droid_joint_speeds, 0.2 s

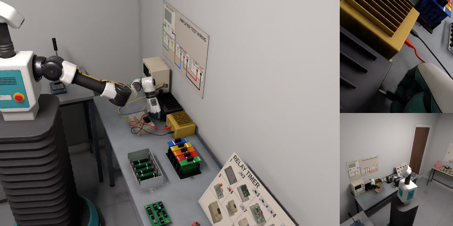R joints -10 62 74 52 -96 152, 208 -673 25, 17 3 -98, -95 -26 -17, 1, tips 18 35 106, 19 57 107, 6 45 63, -10 43 56, -22 42 51. Torso joints 451. Base. Camera -1390 -553 1207, 81 -10 -58, -11 -99 3

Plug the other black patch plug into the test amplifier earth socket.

[-0.08, 0.00, 0.08, -0.13, 0.12, 0.32, 1.00, 0.000, 0.000, 0.000, 0.000, 0.000, 0.000, 0.000, 0.000, 0.000, 0.000, 0.000, 0.000, 0.000, 0.000, 0.000, 0.000, 0.000, 0.000, 0.00]
